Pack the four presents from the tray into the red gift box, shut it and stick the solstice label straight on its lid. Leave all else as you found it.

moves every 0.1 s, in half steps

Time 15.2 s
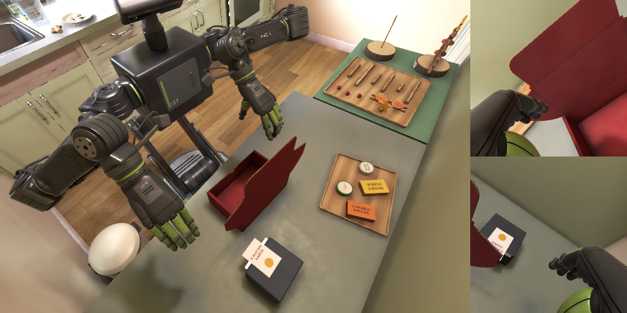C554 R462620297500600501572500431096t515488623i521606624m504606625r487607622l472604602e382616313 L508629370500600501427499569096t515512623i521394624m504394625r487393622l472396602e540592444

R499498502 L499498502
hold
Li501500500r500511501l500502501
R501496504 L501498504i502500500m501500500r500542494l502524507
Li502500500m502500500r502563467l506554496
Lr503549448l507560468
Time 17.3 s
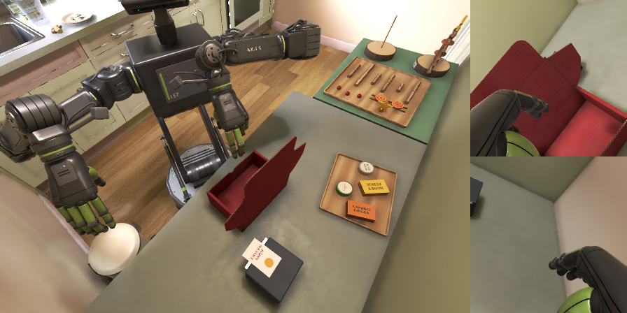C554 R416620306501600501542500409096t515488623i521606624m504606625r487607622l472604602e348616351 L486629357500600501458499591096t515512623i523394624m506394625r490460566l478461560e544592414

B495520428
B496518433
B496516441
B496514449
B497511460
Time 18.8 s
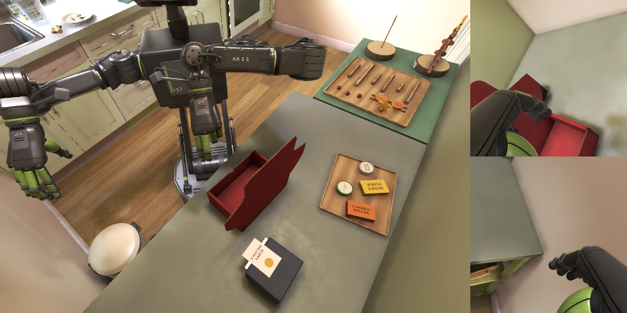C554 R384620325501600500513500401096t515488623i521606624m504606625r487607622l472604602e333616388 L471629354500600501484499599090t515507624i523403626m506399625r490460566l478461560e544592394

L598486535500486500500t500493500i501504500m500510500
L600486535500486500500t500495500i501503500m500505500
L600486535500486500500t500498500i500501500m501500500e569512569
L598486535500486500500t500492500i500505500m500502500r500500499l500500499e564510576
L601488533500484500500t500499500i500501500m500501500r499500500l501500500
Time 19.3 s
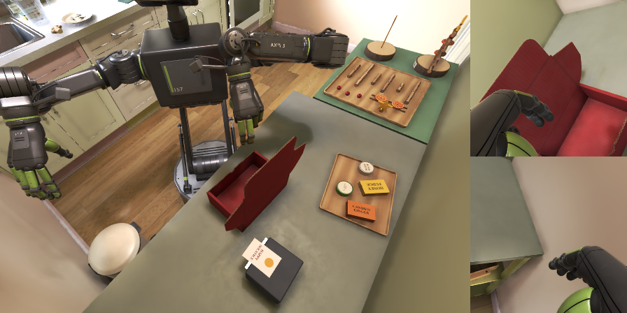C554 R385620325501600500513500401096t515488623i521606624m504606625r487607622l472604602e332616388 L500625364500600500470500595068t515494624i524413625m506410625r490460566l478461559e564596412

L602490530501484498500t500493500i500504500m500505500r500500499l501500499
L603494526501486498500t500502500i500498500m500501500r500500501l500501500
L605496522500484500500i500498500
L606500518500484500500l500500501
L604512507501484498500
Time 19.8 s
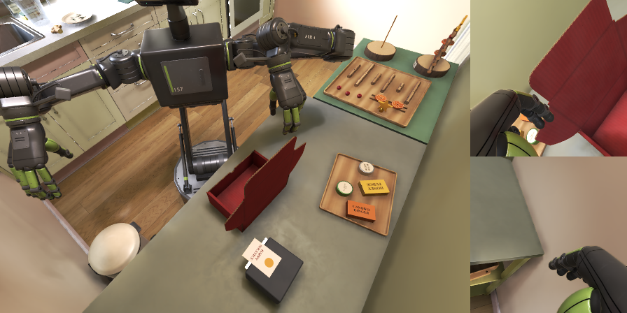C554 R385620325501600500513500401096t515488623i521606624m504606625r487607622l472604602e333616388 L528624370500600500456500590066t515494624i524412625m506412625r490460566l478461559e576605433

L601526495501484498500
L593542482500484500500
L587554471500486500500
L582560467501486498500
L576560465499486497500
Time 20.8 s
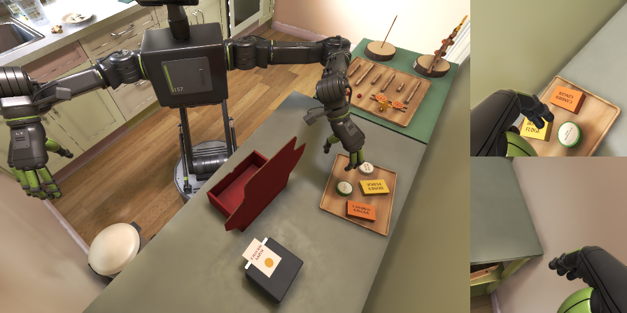C554 R385620325501600500513500401096t515488623i521606624m504606625r487607622l472604602e333616388 L573655355500600501434499575066t515494624i524412625m506412625r490460566l479461560e580618445

L561564460498488499500
L552558465498490499500
L538544471498492499500
L519522483498494499500
L504504495
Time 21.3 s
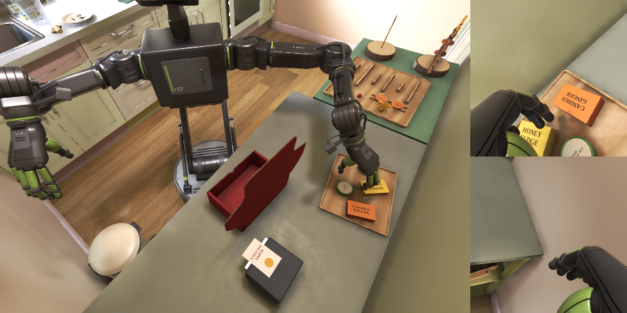C554 R385620325501600500513500401096t515488623i521606624m504606625r487607622l472604602e333616388 L586669346500600501428499569066t515494624i524412625m506412625r490460566l479461560e580620440

hold
hold
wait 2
L497496501
L497494503
hold
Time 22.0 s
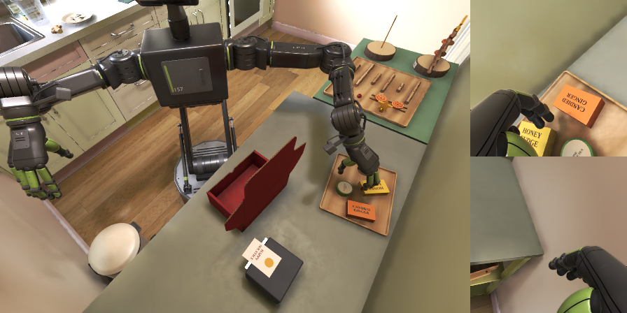C554 R385620325501600500513500401096t515488623i521606624m504606625r487607622l472604602e332616388 L586669346500600500428500569066t515494624i524412625m506412625r490460566l479461560e580620440

L497496501
hold
hold
L495520502
L492542504
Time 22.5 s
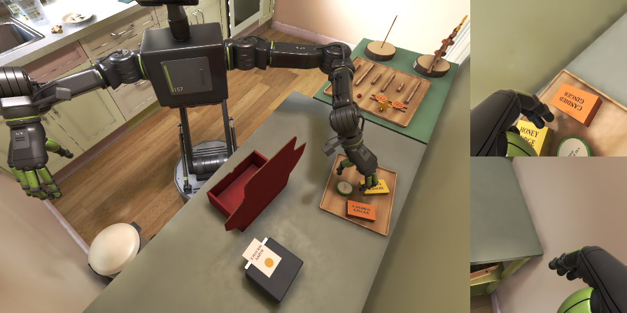C554 R385620325501600500513500401096t515488623i521606624m504606625r487607622l472604602e332616388 L585671346500600500428500569066t515494624i524412625m506412625r490460566l479461560e580620440

L492550504
L494546504
L496542505
L497534503t500495500i500505500m500505500
L498518499
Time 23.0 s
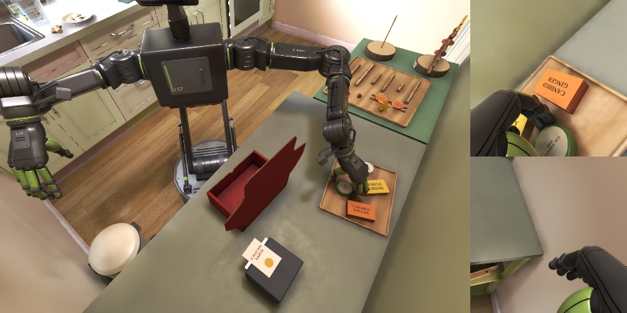C554 R385620325501600500513500401096t515488623i521606624m504606625r487607622l472604602e332616388 L584683347500600500428499569061t515492624i524415625m506415625r490460566l479461560e580623439

L500506500t500495500i500505500m500505500
Lt500496500i500505500m500505500
L499498502t500496500i500505500m500505500
Lt500496500i500505500m500505500
Lt500496500i500505500m500505500
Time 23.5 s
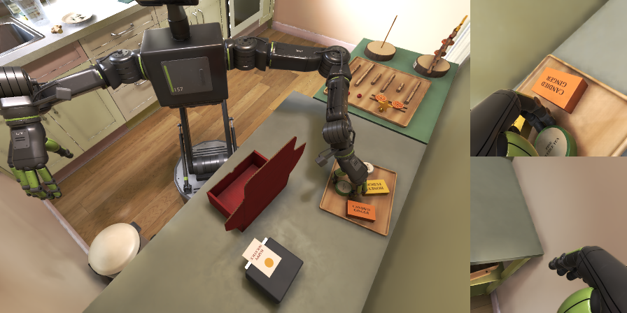C554 R385620325501600500513500401096t515488623i521606624m504606625r487607622l472604602e332616388 L584684347500600500427500569050t515487625i524422625m506422626r490460566l479461560e579623439

Lt500501500i500501500m500501500
Lt500495500i500501500m500501500r500500499l500500499
Lt500490499i499503500m500503499r500500497l500500497
Lt501487498i499505499m500505498l501500497
L499498502r500500497l501499497
Lt501488499i500507499m500507499r500500497l501499497
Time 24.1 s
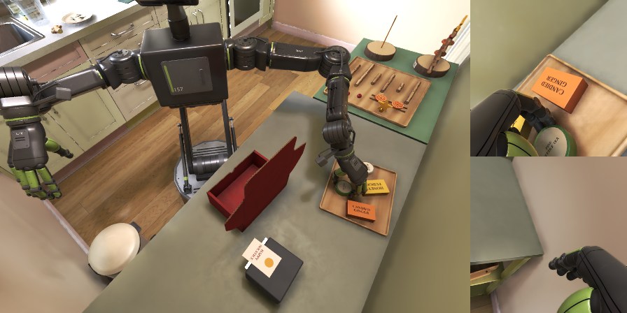C554 R385620325501600500513500401096t515488623i521606624m504606625r487607622l472604602e332616388 L584684347500600500427500569047t515485624i524423625m506422625r490460563l479460556e579623439

Lr500500497
Lt500488499m500507499r500500497l500500498
Lr500500497l500500498
L499498502
L501480503r500499498l500499498
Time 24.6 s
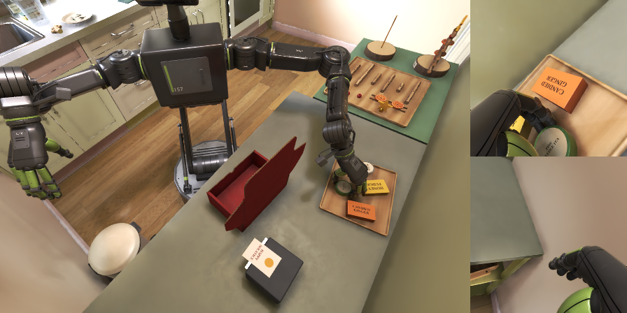C554 R385620325501600500513500401096t515488623i521606624m504606625r487607622l472604602e332616388 L584684347500600500427499569047t515485625i524423625m506423625r490460559l479460553e580623439

L504450501
L502420501
L497404503r500499499l500499499
L482398509e499476504
L461404514e499474502
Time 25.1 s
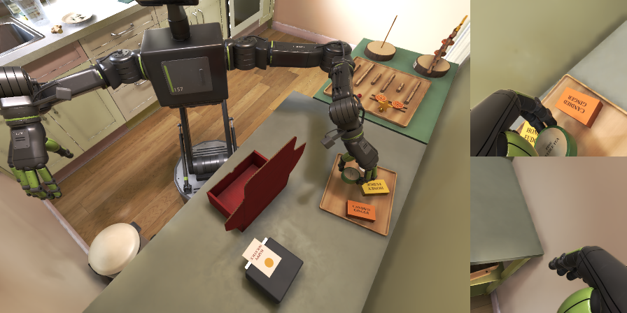C554 R385620325501600500513500401096t515488623i521606624m504606625r487607622l472604602e332616388 L583664347500600500428500569047t515485625i524423625m506423625r490459557l478458551e580619440

L445412519t501487498r499499499
L437420522
L434424524
L434424524
L432424525499500502500
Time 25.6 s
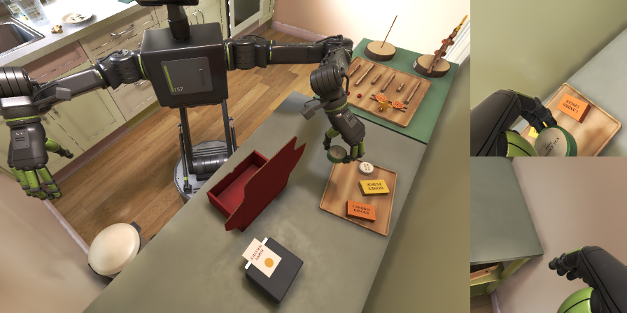C554 R385620325501600500513500401096t515488623i521606624m504606625r487607622l472604602e333616388 L565640354500600500428500569047t515485624i524423625m506423625r490458556l478458551e579614438

L429428528
L427434534
L423440543e490466481
L415454548
L407472552e486464478
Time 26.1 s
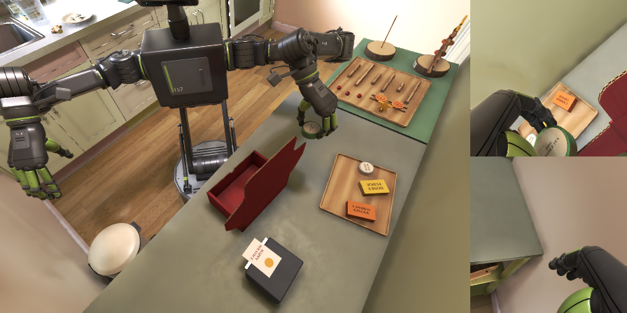C554 R385620325501600500513500401096t515488623i521606624m504606625r487607622l472604602e333616388 L547625363500600499428501569047t515485624i524423625m506423625r490458556l478458551e577606433

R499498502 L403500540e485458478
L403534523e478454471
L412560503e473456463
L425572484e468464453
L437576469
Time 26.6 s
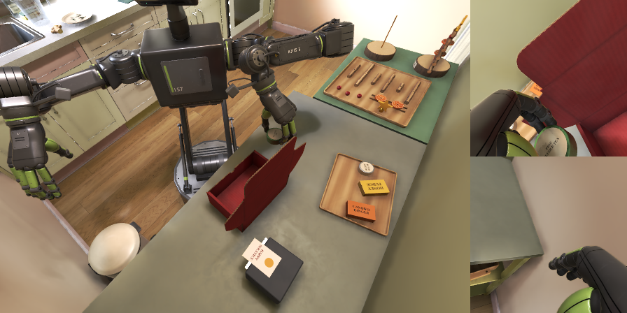C554 R385620325501600500513500401096t515488623i521606624m504606625r487607622l472604602e333616388 L521638366500600500427500569047t515485624i524423625m506423625r490458556l478458551e570595423

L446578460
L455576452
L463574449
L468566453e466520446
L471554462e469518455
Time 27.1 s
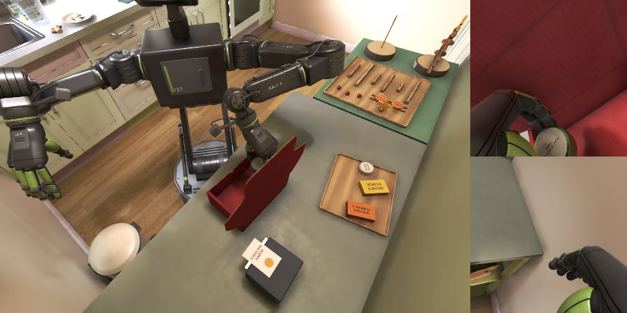C554 R385620325501600500513500401096t515488623i521606624m504606625r487607622l472604602e333616388 L510658353500600501427499569047t515485624i524423625m506423625r490458556l478458551e560599405

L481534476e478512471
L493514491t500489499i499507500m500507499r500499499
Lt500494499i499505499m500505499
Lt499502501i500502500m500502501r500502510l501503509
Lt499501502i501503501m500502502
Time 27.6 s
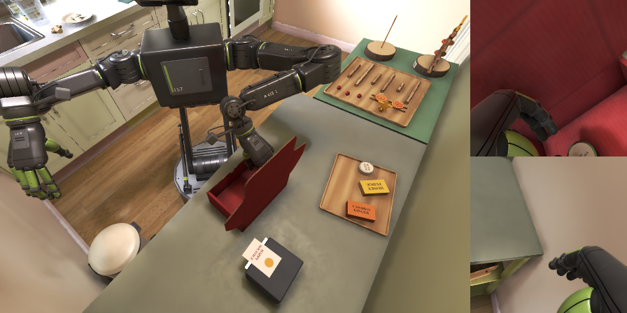C554 R385620325501600500513500401096t515488623i521606624m504606625r487607622l472604602e332616388 L508661351500600500427500569024t516472623i523432624m506432624r490458558l478459553e558600402

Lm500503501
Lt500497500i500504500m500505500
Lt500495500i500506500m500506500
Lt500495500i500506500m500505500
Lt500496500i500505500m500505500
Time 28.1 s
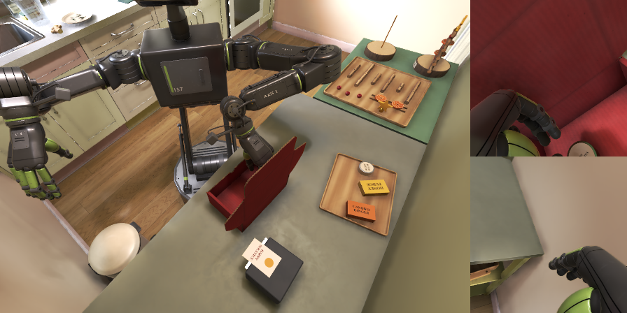C554 R385620325501600500513500401096t515488623i521606624m504606625r487607622l472604602e332616388 L508661351500600500427500569014t515469624i524440626m506439625r490460566l479461560e558601402

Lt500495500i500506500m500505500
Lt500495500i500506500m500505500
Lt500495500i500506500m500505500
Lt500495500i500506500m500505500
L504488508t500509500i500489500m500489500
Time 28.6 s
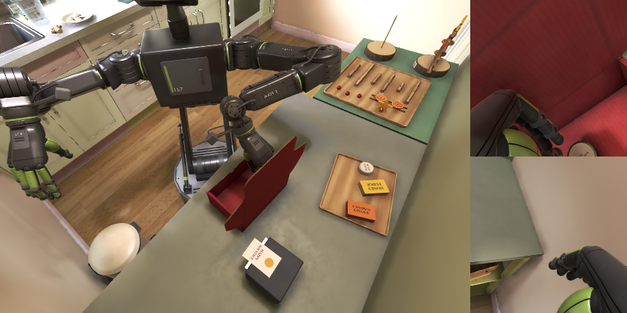C554 R385620325501600500513500401096t515488623i521606624m504606625r487607622l472604602e332616388 L508661351500600500427499569000t515462625i524447626m506446626r490460566l479461560e558600402

L514462520499500497500t500522500i500474501m500480500
L522438533497500497500t500529500i500469499m500475500
L528422542495500496500i499479499m500478500
L530414547495500496500i499490498e523466550
L532410547496500494500e519450560
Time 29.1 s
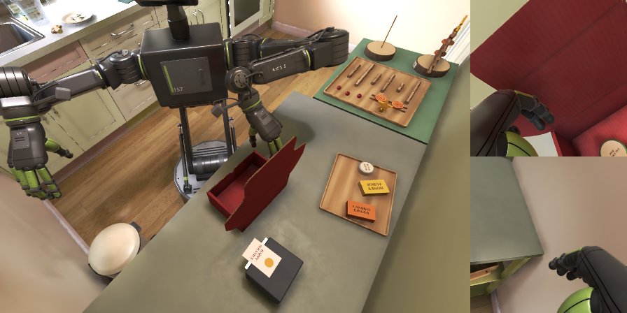C554 R385620325501600500513500401096t515488623i521606624m504606625r487607622l472604602e332616388 L515642360503600496428505569062t515492625i524414625m506414626r490460566l479461560e563594412

L542414544496500494500e524462566
L559422542t500501500e536494572
L578440536499500497500
L599466526
L609492517500498500500
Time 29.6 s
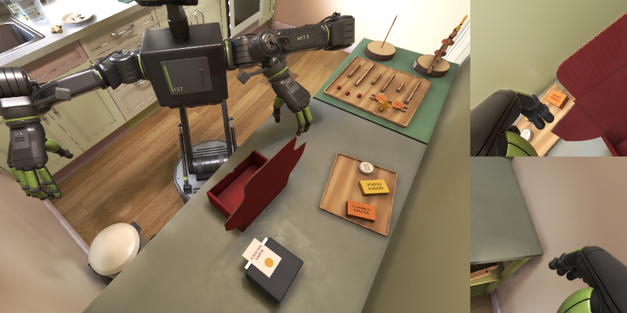C554 R385620325501600500513500401096t515488623i521606624m504606625r487607622l472604602e333616388 L535627369506600494428508569064t515493625i524414625m506413626r490460566l479461560e573594432

L607516508502498501500
L599536503502500501500
L587556499502500501500
L577566498502500501500
L571570497502500501500
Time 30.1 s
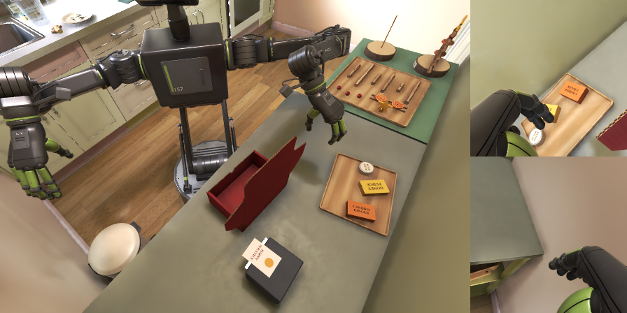C554 R385620325501600500513500401096t515488623i521606624m504606625r487607622l472604602e333616388 L558639369504600496427505569064t515493625i524414625m506413626r490460566l479461560e580611449

L570570499
L570572501502500501500
L569570503
L571570502501500503500
L576562501
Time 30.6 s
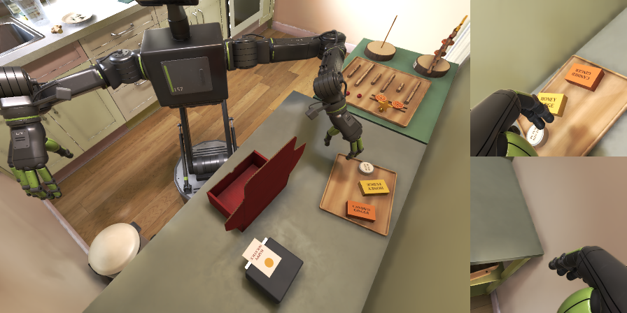C554 R385620325501600500513500401096t515488623i521606624m504606625r487607622l472604602e333616388 L577659369502600498428503569064t515493625i524414625m506413626r490460566l479461560e581620460

L585550500
L592536497502500501500
L595520495
L591508494
L579500494500500500500
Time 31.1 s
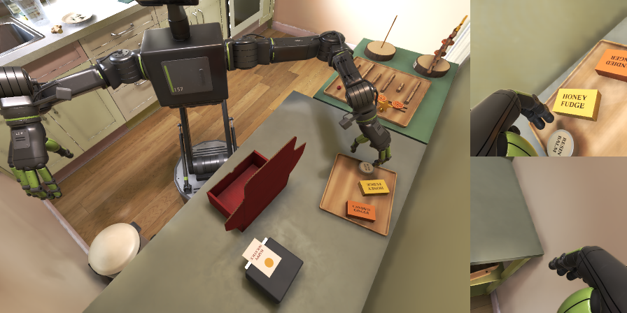C554 R385620325501600500513500401096t515488623i521606624m504606625r487607622l472604602e333616388 L604668368501600500428501569064t515493625i523414625m506413626r490460566l479461560e581621462

L554496496
L524496498500500500500
hold
hold
hold
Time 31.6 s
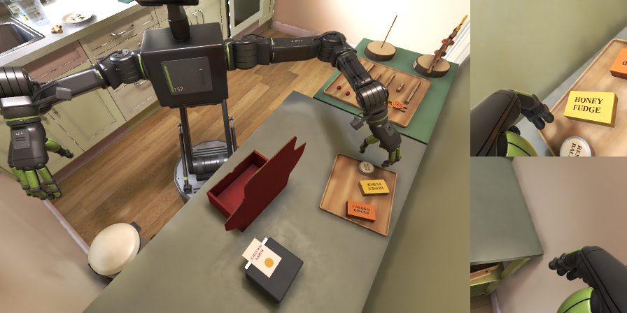C554 R385620325501600500513500401096t515488623i521606624m504606625r487607622l472604602e333616388 L609668367500600500428500569064t515493625i523414625m506413626r490460566l479461560e581621460

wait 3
L497498501
hold
hold
L497520501
L496544499
L496552499
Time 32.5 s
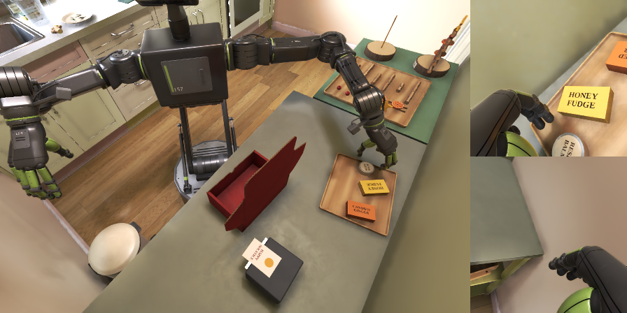C554 R385620325501600500513500401096t515488623i521606624m504606625r487607622l472604602e333616388 L609674367500600500428500569064t515493625i524414625m506413626r490460566l479461560e581621460

L498550499
L498542499
L497534501t500496500i500506501m500505500
L499520502
Lt500496500i500505500m500505500
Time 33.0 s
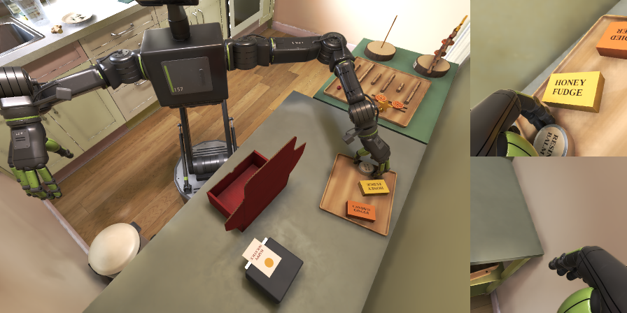C554 R385620325501600500513500401096t515488623i521606624m504606625r487607622l472604602e333616388 L609684367500600500428500569056t515490625i523419626m506418626r490460566l479461560e581621459

Lt500496500i500505500m500505500
L497498501i500505500m500505500
Lt500496500i500505500m500506500
Lt500496500i500505500m500506500
Lt500499500i500501500m500501500
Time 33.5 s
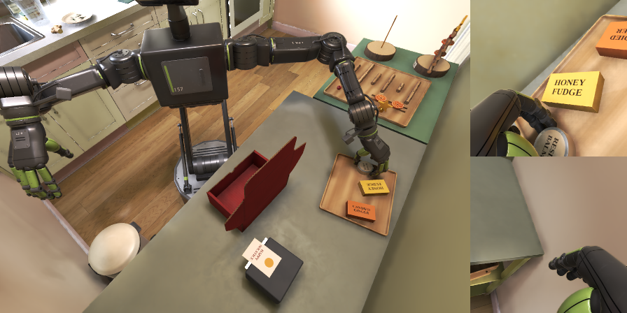C554 R385620325501600500513500401096t515488623i521606624m504606625r487607622l472604602e333616388 L609684367500600500428500569048t515487625i524425626m506424626r490460566l479461560e581621459

Lt500495500i500502500m500502499r500500499l500500499
L500492500t500490499i500504499m500504498r500500497l500500497
L506462502t500487498i500505499m500505498l501500497
L506428500r500500497l501499497
L493404502t501487498i499507499m500507499r500500497l501499497
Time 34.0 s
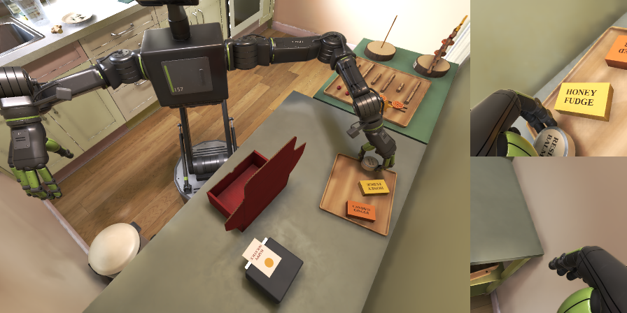C554 R385620325501600500513500401096t515488623i521606624m504606625r487607622l472604602e333616388 L610674367500600500428500569046t515485624i524425625m506424625r490460562l479460556e581621460

L470398502t501488499
L444408502r500499497l500500498
L424420499
L416428498r500499497l500500498
L413432499
